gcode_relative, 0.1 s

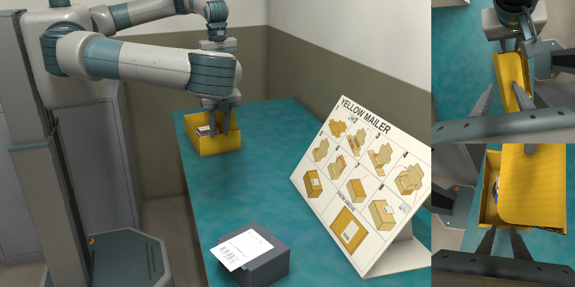R 504 -132 88, -1 27 -96, 100 0 -1, 39. L 545 -17 223, 2 0 -100, -100 -3 -2, 51. Base. Camera 232 -1268 612, 20 88 -44, 97 -24 -5

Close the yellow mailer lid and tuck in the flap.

T1 G91 G1 X0.0 Y0.0 Z0.0 A0.0 B0.0 C0.0 S38.3
T2 G91 G1 X-8.6 Y-0.7 Z-6.1 A0.0 B0.0 C0.0 S51.0
